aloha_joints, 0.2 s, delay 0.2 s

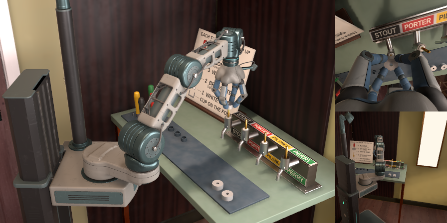R joints 28 -75 38 51 -24 90 -172, 503 290 190, 0 0 -100, -45 -89 0, 32, tips 0 -25 157, 25 0 156, 0 25 157, -25 0 156. Torso joints 560. Base. Camera 382 -1356 1011, -6 88 -46, 100 6 -2
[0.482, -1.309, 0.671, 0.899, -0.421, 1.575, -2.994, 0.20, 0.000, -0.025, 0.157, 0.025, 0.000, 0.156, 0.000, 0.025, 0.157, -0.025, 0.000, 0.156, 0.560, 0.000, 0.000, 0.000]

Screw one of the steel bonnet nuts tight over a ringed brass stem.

[0.487, -1.291, 0.703, 0.867, -0.591, 1.574, -2.847, 0.11, 0.000, -0.017, 0.153, 0.012, 0.000, 0.151, 0.000, 0.011, 0.151, -0.011, 0.000, 0.150, 0.558, 0.000, 0.000, 0.000]
